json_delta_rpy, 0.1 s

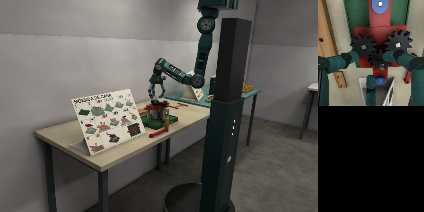R 379 105 191, 2 1 -100, -87 49 -1, 52, tips 0 -35 151, 30 17 152, -30 17 152. Base. Camera -721 1325 576, 63 -73 -27, -75 -66 4

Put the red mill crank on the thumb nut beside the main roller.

{"arm": {"position": {"x": -14.3, "y": 15.4, "z": 6.0}, "rotation": {"roll": 0.9, "pitch": -0.7, "yaw": -3.1}, "grip": 0.38}}
